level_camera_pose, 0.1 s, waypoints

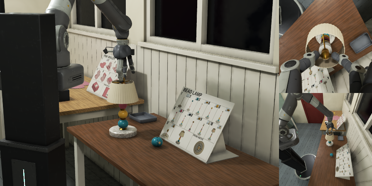R -91 430 2230, 0 100 0, 22 0 98, 32, tips 0 -29 176, 30 125 157, 0 26 178, -30 122 159. Base. Camera 749, 0 23 97, 100 0 0
R477608808500600500522500598032t500500500i500500500m500500500r500500500 B500500500

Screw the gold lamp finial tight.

R477607807500600500456500590031m500499500r500503497
